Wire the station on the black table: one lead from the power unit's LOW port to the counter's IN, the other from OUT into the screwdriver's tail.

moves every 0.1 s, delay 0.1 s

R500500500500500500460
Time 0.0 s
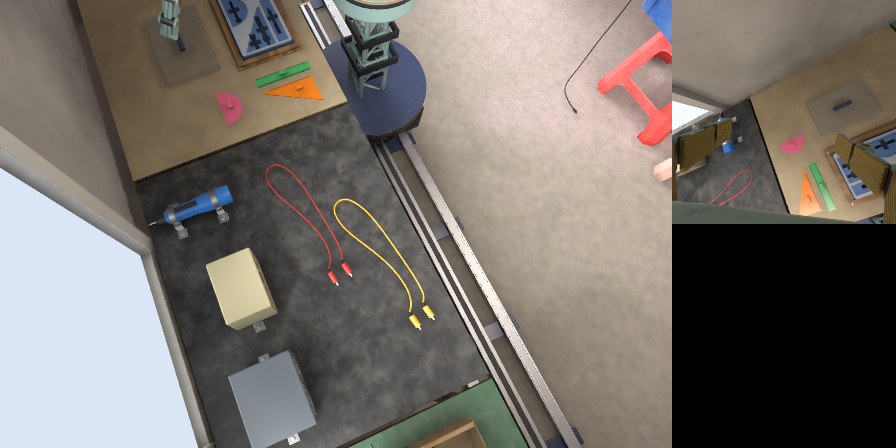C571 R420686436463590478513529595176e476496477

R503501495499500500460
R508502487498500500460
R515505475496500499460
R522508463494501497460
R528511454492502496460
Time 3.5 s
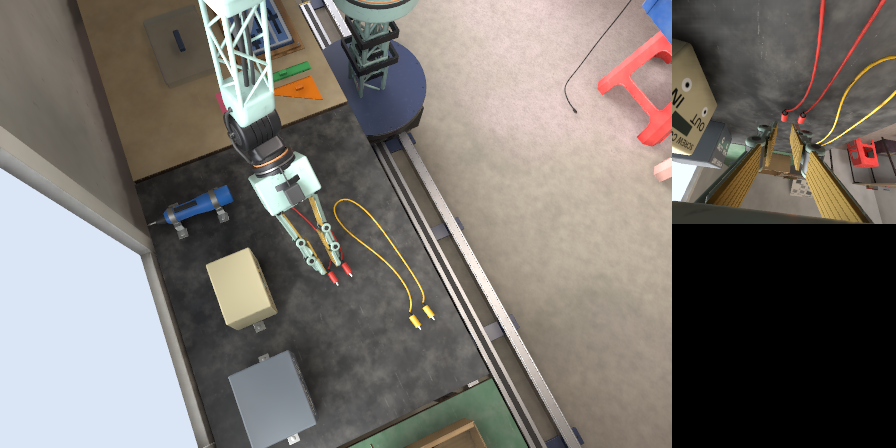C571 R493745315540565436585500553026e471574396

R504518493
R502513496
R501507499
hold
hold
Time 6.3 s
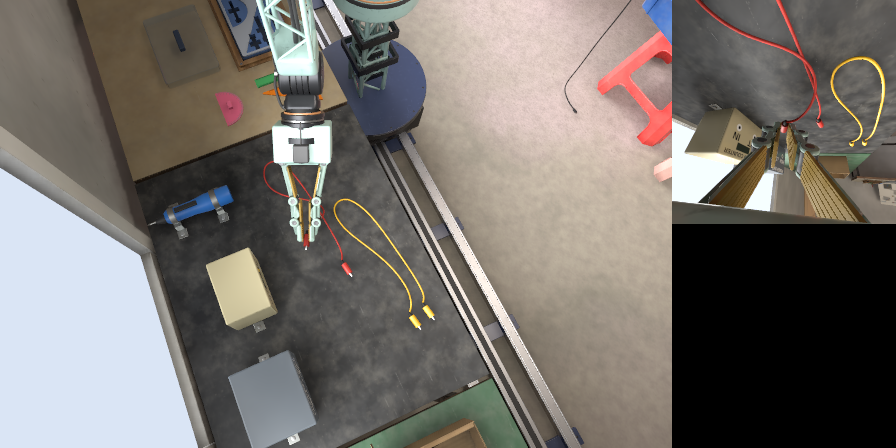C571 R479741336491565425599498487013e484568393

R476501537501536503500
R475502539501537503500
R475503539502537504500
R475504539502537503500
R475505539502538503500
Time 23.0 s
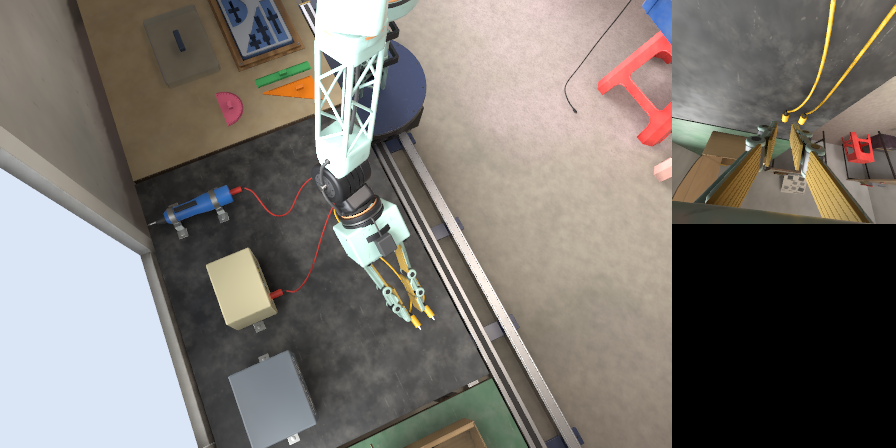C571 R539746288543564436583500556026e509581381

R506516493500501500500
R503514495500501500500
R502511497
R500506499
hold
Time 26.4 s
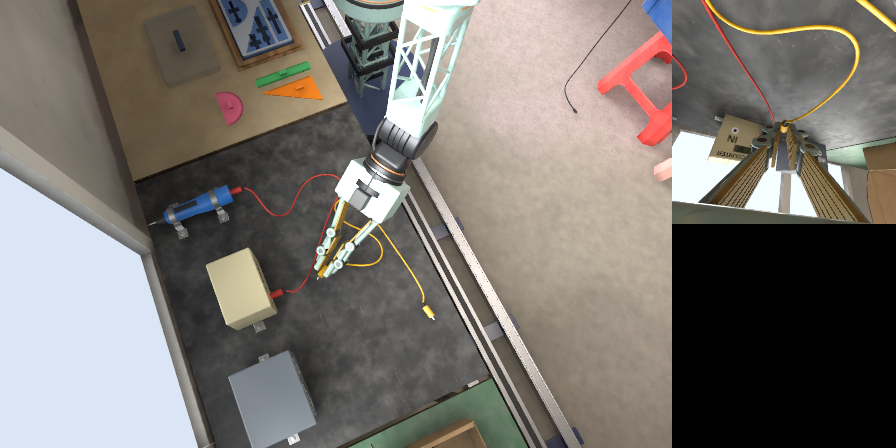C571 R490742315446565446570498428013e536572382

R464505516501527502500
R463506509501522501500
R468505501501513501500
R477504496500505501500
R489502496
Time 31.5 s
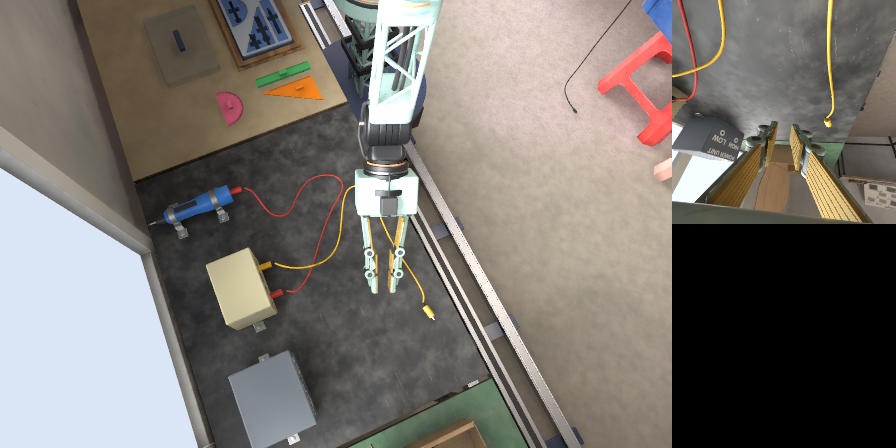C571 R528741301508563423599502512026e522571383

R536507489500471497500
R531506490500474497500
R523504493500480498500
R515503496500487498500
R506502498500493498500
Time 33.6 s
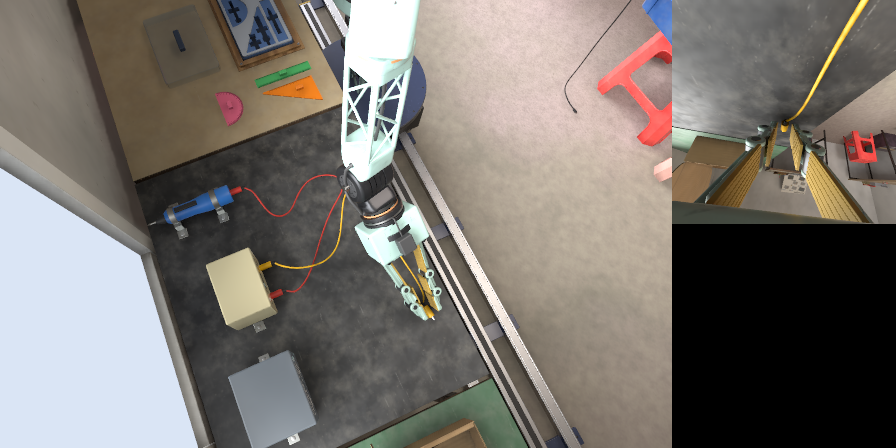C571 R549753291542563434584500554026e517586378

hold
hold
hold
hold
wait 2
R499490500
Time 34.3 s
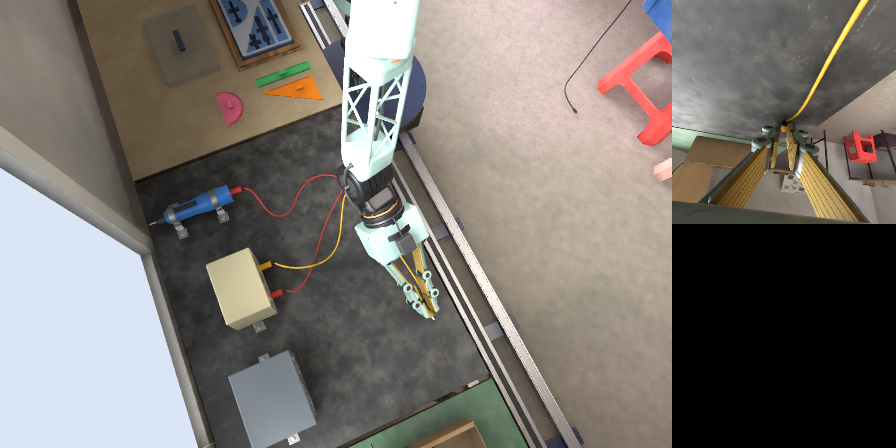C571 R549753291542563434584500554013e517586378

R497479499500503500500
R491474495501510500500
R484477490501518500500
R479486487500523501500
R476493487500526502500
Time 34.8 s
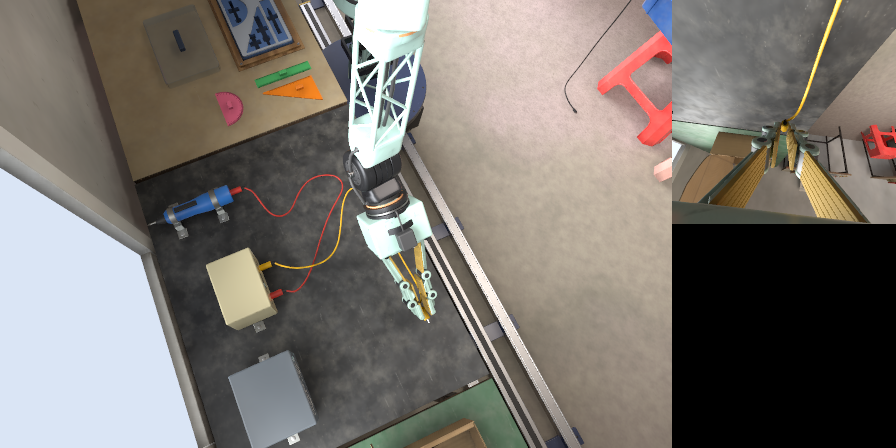C571 R544743288531563429592498539013e519577381

R475498487500528502500
R476499488500528502500
R477499488500527503500
R478499488500527503500
R479499489500527502500
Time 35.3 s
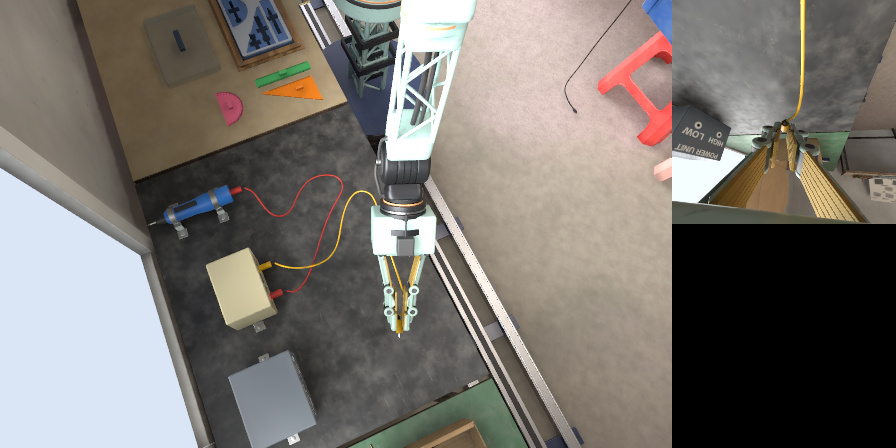C571 R531741282498563423600498495013e532575381

R480500490500526502500
R480500490500524503500
R481501490501524503500
R481501491500523502500
R482501491500522502500
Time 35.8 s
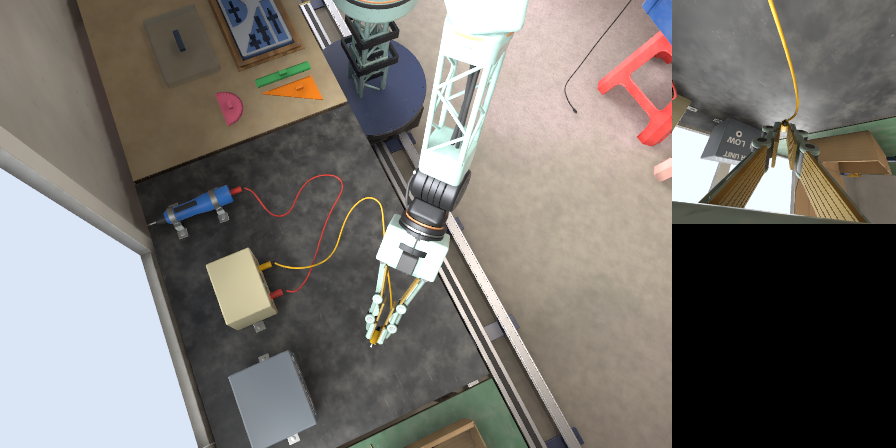C571 R518741276463564432587499451013e546579380

R482502491500522502500
R482503491500522501500
R481503491500522501500
R480503490500523501500
R479504489500523501500
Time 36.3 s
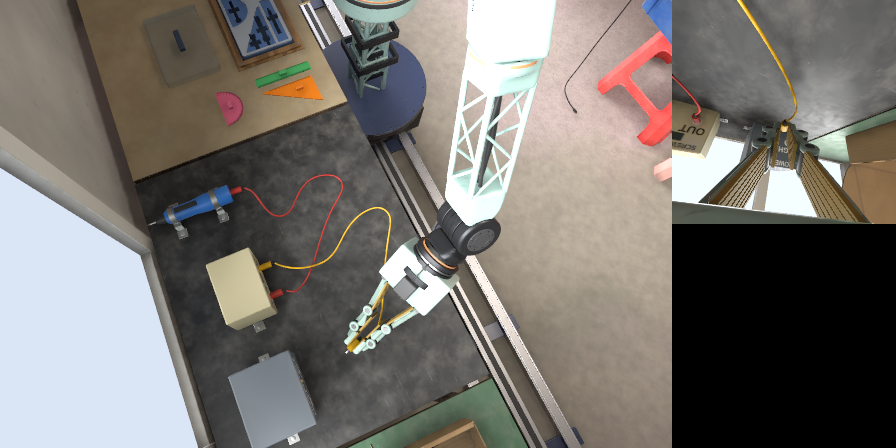C571 R509742271442564450565500424013e551587378

R474505487499521502500
R470505486499518502500
R472505487499511501500
R478504491
R488502495
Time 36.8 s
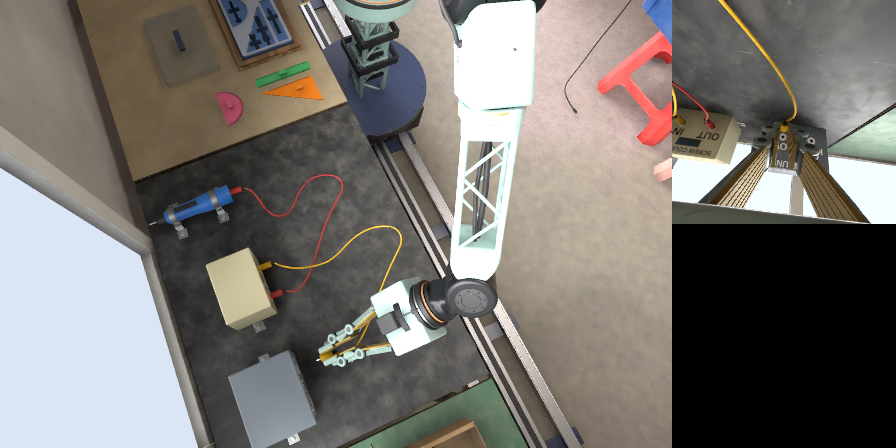C571 R495744265429564472538501407013e549606373

hold
R501499500
hold
hold
R494500497
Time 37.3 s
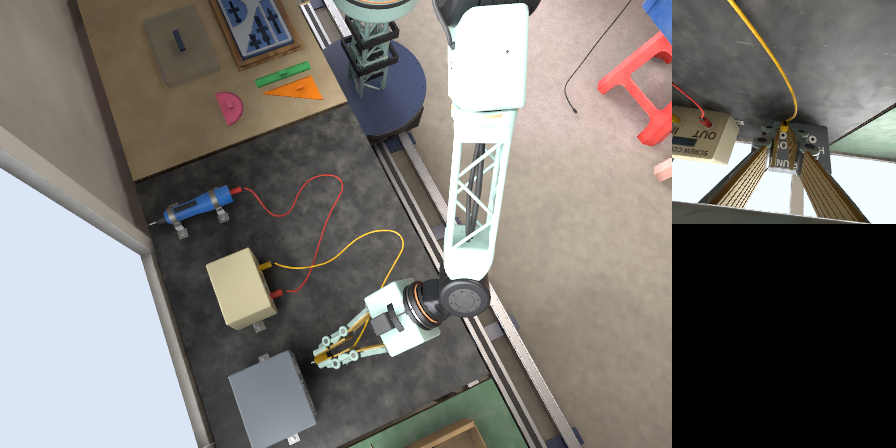C571 R493745264429563470539500408013e547607372

R488499494
R485500493
R487500494
R490500495
R492500496
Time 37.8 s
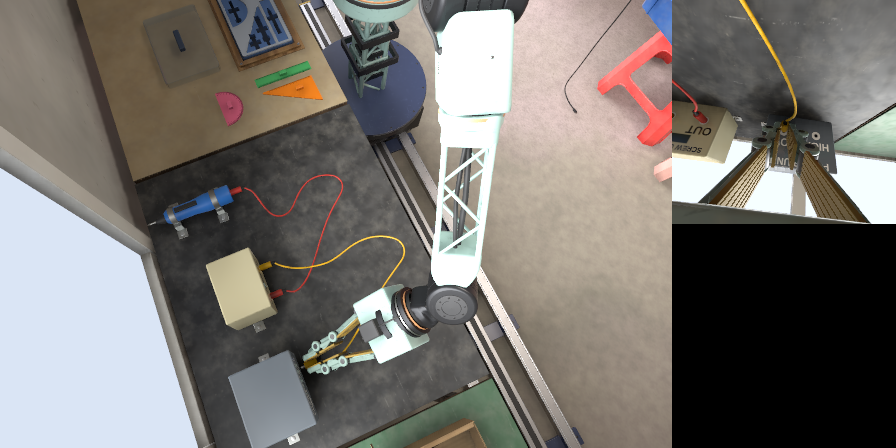C571 R487744261429564470539500408013e543609372

R493500496
R491500496
R491500495
R490500495
hold
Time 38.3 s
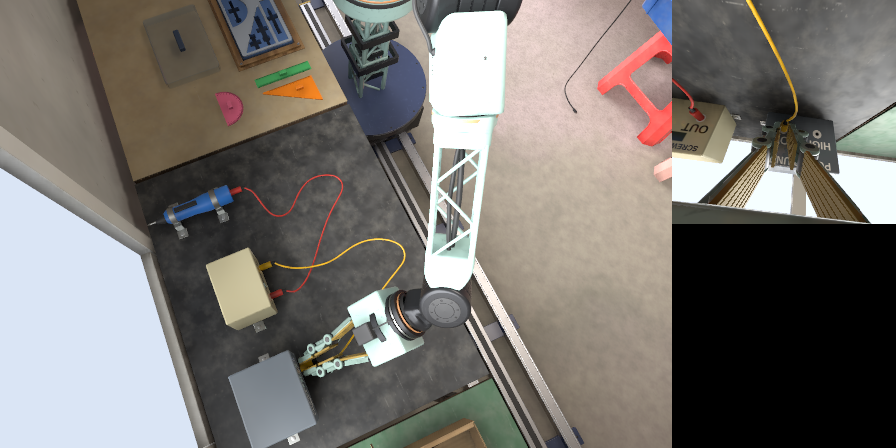C571 R485744260429564470539500408013e541609371

hold
hold
hold
R496499499
R498500500
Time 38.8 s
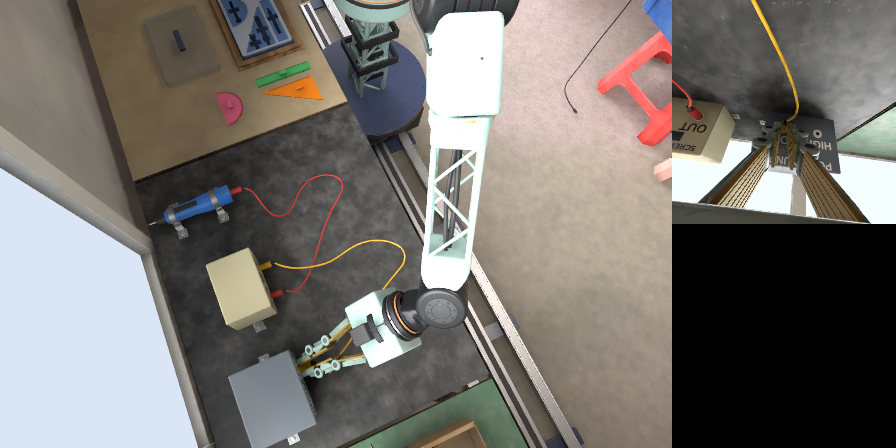C571 R485745260430565470539500408013e541609371

R500499500
R501499501
hold
hold
R500500501500501500513
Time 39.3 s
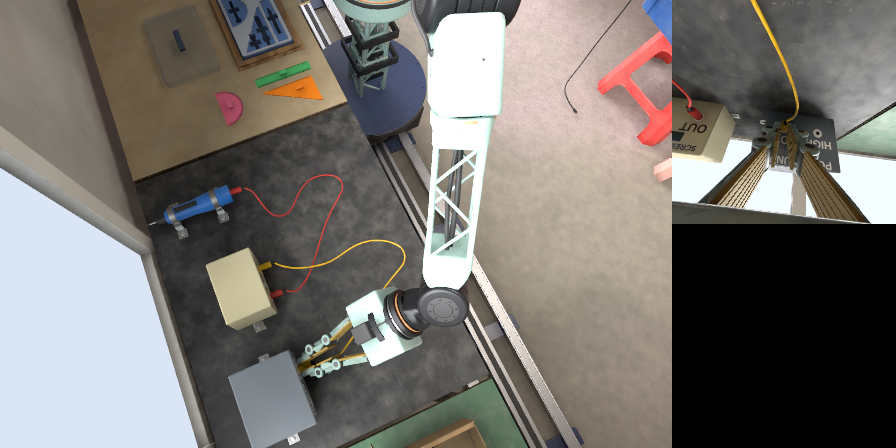C571 R485744260429563469540500408013e541609371

hold
hold
hold
hold
hold
hold
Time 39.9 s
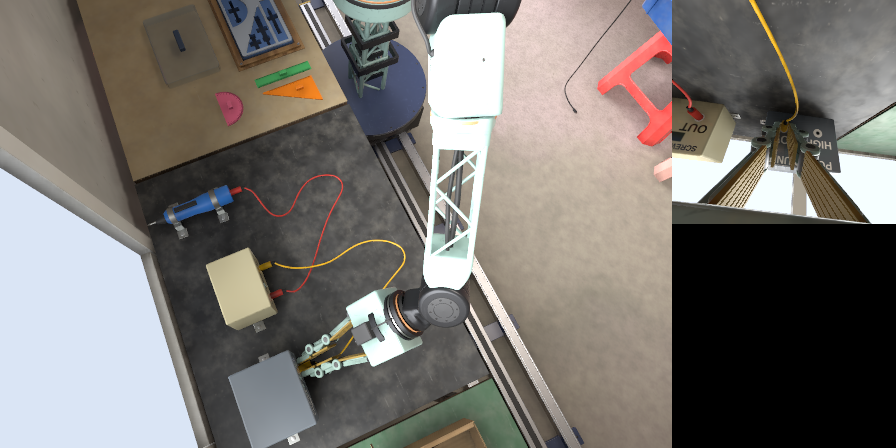C571 R485744260429563470539500408025e541609371

hold
R503497501
R508493504
R516485507
R522478509
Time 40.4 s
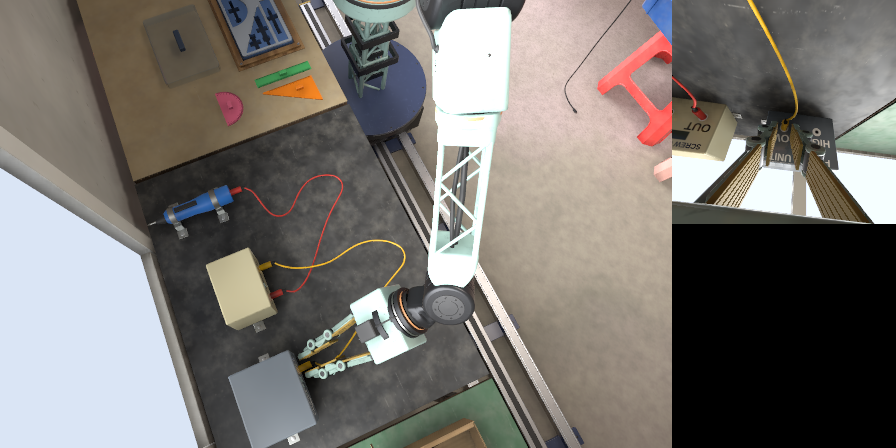C571 R488741262429563469539499408026e544605372

R525471511
R525467511
R523463510
R521462509
R516467508
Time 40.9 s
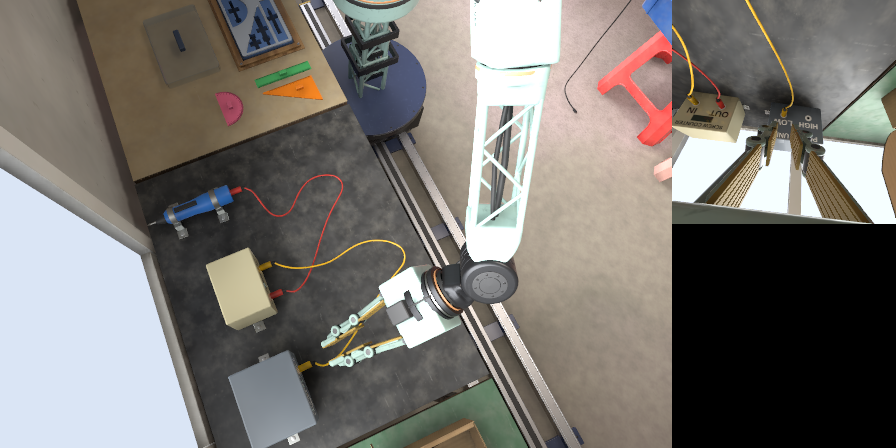C571 R501724267429563468540499408026e552588378

R512477505
R507488503
R502495501
R500498500
hold
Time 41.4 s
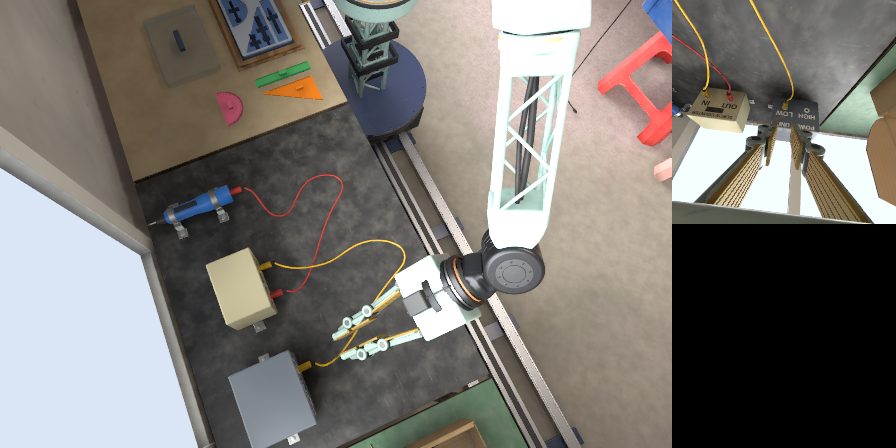C571 R505717269429564469539499408026e554582380

hold
hold
hold
hold
hold
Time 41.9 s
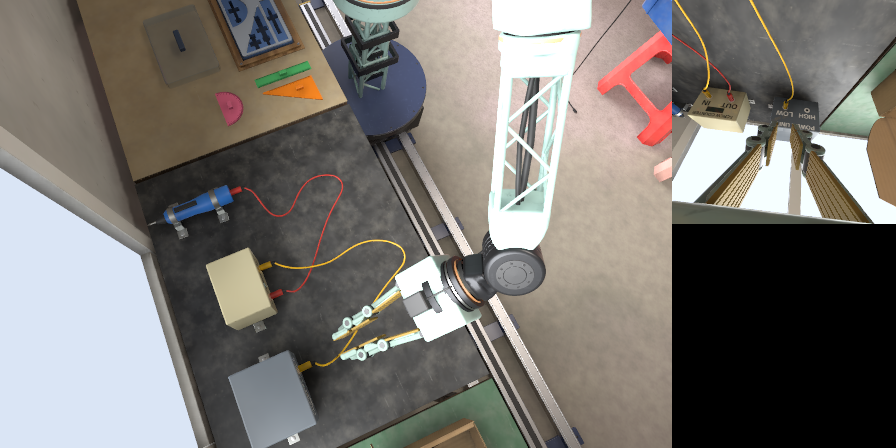C571 R505717269429564470539500408026e554582380

hold
hold
hold
hold
hold
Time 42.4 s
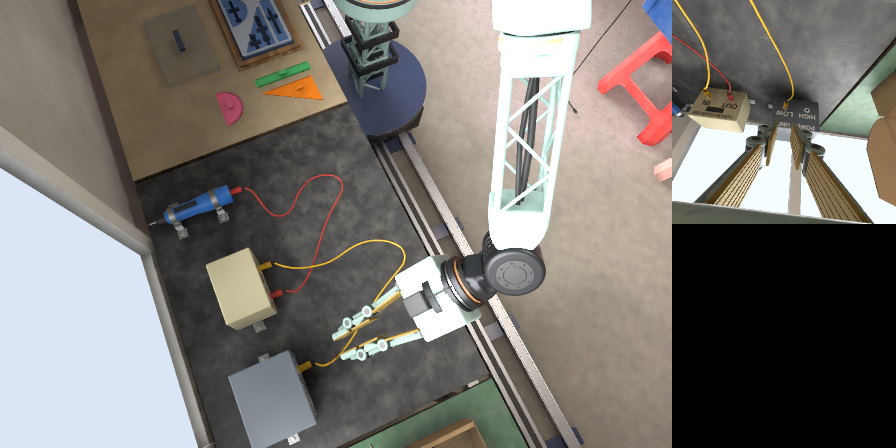C571 R505717269429563470539500408026e554582380

done
